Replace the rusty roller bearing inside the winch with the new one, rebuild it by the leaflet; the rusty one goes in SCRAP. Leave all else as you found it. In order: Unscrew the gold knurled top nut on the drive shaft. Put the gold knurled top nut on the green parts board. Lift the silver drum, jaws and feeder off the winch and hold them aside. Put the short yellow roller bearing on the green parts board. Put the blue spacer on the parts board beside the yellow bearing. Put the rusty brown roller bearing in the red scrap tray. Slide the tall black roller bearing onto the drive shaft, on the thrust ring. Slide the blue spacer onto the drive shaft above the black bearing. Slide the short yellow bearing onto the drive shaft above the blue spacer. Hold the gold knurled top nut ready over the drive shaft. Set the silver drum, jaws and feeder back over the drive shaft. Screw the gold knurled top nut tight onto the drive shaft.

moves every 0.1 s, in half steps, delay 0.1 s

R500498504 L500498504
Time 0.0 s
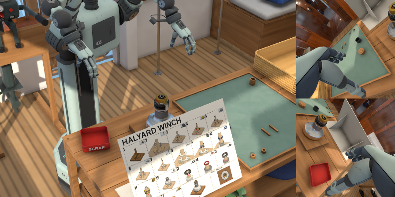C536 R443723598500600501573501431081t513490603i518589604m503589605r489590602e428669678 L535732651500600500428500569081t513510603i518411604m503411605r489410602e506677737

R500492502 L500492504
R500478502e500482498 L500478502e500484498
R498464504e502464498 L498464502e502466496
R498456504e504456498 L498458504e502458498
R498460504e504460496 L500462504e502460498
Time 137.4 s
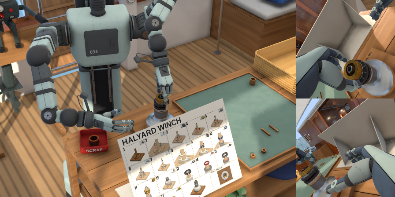C536 R478757569583514554555500416080t513493604i518585605m503586605r490586602e398713606 L514750593500600500460500592038t512495605i512427606m506464562r492466556e528665670

L500498500500394500500
L500498500500392500500
L500500502500392500500
L500500504500400500500e412548440
L498500502500438500500
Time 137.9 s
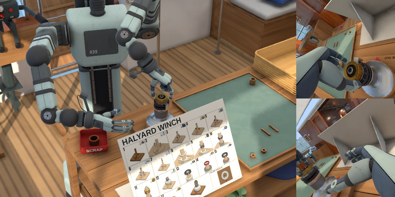C536 R478757569583514554555500416080t513493604i518585605m503586605r490586602e399713606 L514750593500600500401500515038t512495605i512427606m506464562r492466556e501669653

hold
L502498506
L504498506
hold
hold
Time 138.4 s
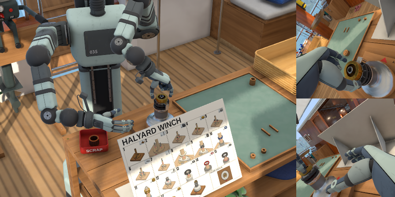C536 R478757569583514554555500416080t513493604i518585605m503586605r490586602e398712606 L513750593500600500401500488038t512495605i512427606m506464562r492466556e494673649

L500500500
hold
L502500502
hold
hold
hold
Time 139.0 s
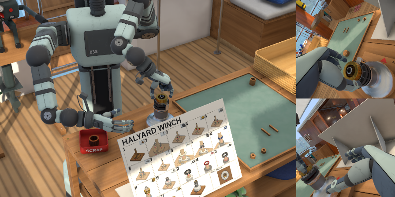C536 R478757569583514554555500416080t513493604i518585605m503586605r490586602e398712606 L513750592500600500401500488038t512495605i512427606m506464562r492466556e494673649

L500500504500502500500t500497500i500502500
L500500504500506500500t500494500i500506500
L500498502498512500500t500490500i500509500
L500498502498518500500t500489500i500511500
L502500504500530500500t501500500i500502500
L502500504500548500500t501490498i501510498r500500499
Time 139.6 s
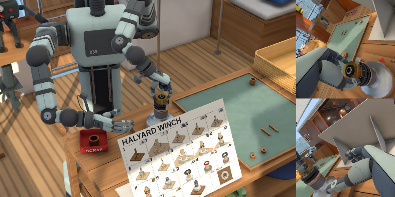C536 R478757569583514554555500416080t513493604i518585605m503586605r490586602e398712606 L513750592500600500400500497026t512487605i512434606m506464562r492466556e495671651

L502500504500574500500t501476494i503524494m500500498r500500497
L502500504500594500500t502463487i505535486m500500497
L500498504500602500500
L500500504500604500500t502462486i505536485m500500497r500500498
L500500502500604502500m500500497r500500498
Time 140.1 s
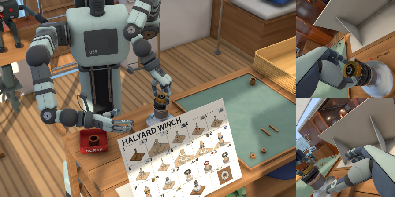C536 R478757569583514554555500416080t513493604i518585605m503586605r490586602e398712606 L513751593500600500423500564023t513485604i514437605m506464559r492466553e509663663

L500500502500604502500t504462486r500500498
L502500502500604500500t505463486m500500497r500500498
L502500502500606500500t506465488i503534487r500500498
L500500502500606500500t505467489i502532488m500500498r500500498
L500500502498604500500t505468489i503531489m500499498r500499498
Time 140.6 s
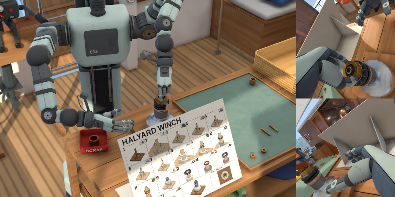C536 R478757569583514554555500416080t513493604i518585605m503586605r490586602e398713606 L513751593500600500510500600023t511485604i514437605m506463555r492466550e537667676

L500500502500604500500t503469490i503529490
L500500502500606500500t503470491i502528491
L502500500500604500500t501472492i505527492r500499499
L502500500500604500500i505526492m500500499
L502500500500606500500t499474493i504525493
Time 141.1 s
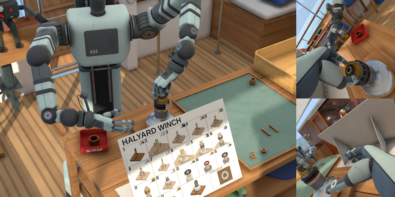C536 R478757569583514554555500416080t513493604i518585605m503586605r490586602e398713606 L513751593500600500588500547023t515485605i511437605m506462553r492465548e546676670

L500500502500604500500
L500498502500604498500t499472492i503528491
L500498500500604498500t499471491i505529490
L500498500500604498500
L500498500500604498500
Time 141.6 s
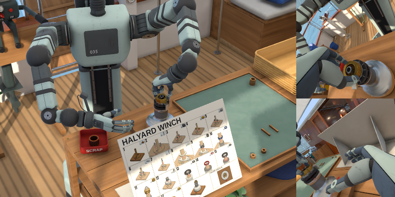C536 R478757569583514554555500416080t513493604i518585605m503586605r490586602e398712606 L513751593499600499588500452023t515485604i511436605m506463552r492464547e536684650

L500498500500604498500
L500498502500604498500t500469490i504533488e430520456
L500498502500606496500t500469489i504534487
L500498500500604496500t501468489e424502476
L502498502500604498500
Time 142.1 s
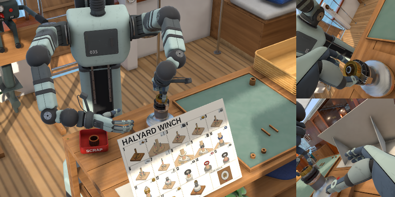C536 R478757569583514554555500416080t513493604i518585605m503586605r490586602e398712606 L513751593499600500509500400023t513484604i515436606m506463552r492464547e519689638

L502498502500598498500t503467488i503536486e422494492
L502496502500562498500t503466488i502535486
hold
Lt500468489i506532488
Lt498470490i504531489
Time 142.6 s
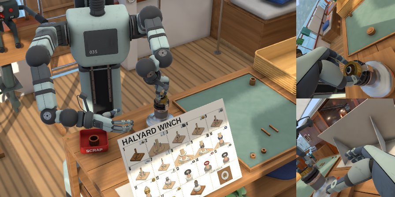C536 R478757569583513554555500416080t513493604i518585605m503586605r490586602e398712606 L513751593499600501446500416023t515485604i512436605m506463552r492464547e504687637

L502500504500500500500i505530490
hold
Lt501470490i493527490
Lt504470491
hold
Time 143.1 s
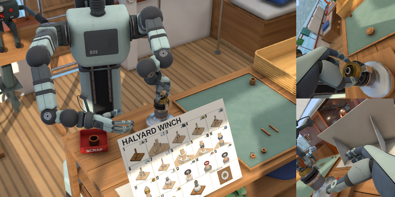C536 R478757569583514554555501416080t513493604i518585605m503586605r490586602e398712606 L514751592499600501446500416022t509485604i517438605m506463552r492464547e504687637

Lt508469491
hold
hold
L492498504t503479495i503518495
L492496504498496498500t500495499i501504499
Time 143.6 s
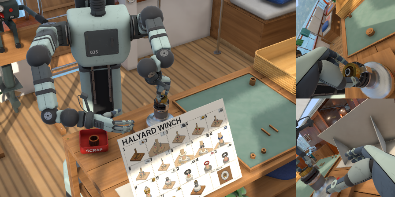C536 R478757569583514554555500416080t513493604i518585605m503586605r490586602e399712606 L514751592499600501445500417023t512486605i512439605m506463552r492464547e504687637

Lt499501500i499500500
Lt499501500i499500500
Lt499501500i499500500
L496496504t499501500
L496486502500490500500t499503500i500498500
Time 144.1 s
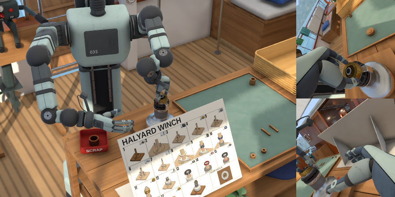C536 R478757569583514554555500416080t513493604i518585605m503586605r490586602e398712606 L514751593500600500446500416027t512488604i512435605m506463552r492464547e504687637

L498472502500480500500t500506500i500494500m500501504r500501503
L504448506498466500500t501507500i501490500m500500505r500502505
L514432512500452500500t501507500i500490500m500500505r500502505e540478522
L536436524500442502500i501495500m500500505r500501505e544474528
L558452536500438502500m499500505e550474532
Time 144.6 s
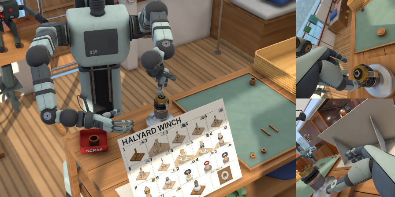C536 R478757569583514554555500416080t513493604i518585605m503586605r490586602e398712606 L515740593500600500468500405038t512495605i512426605m506463557r492466552e510682641

L576468546500438500500t501500500r500500503
L586478550500438500500
L584484548500440500500m500500501
L576486544500446500500
L554488534500460500500
